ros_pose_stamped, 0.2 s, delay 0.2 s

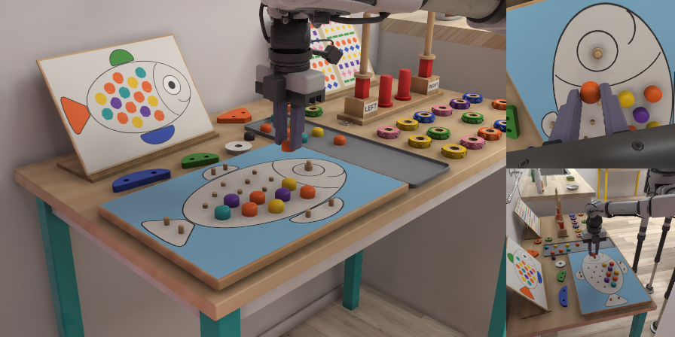R 626 -30 847, 1 -1 -100, -94 34 -1, 23. Base. Camera 254 837 1200, 41 -82 -40, -89 -45 -1
pose: {position: {x: 0.6258, y: -0.0295, z: 0.8474}, orientation: {x: -0.574, y: 0.819, z: -0.006, w: 0.001}}
gripper: {position: 0.0229}
base: {forward: 0.0000, left: 0.0000, turn_left: 0.000}

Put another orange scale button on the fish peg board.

pose: {position: {x: 0.6296, y: 0.0479, z: 0.8427}, orientation: {x: -0.574, y: 0.819, z: -0.002, w: 0.002}}
gripper: {position: 0.0000}
base: {forward: -0.0001, left: 0.0000, turn_left: 0.000}
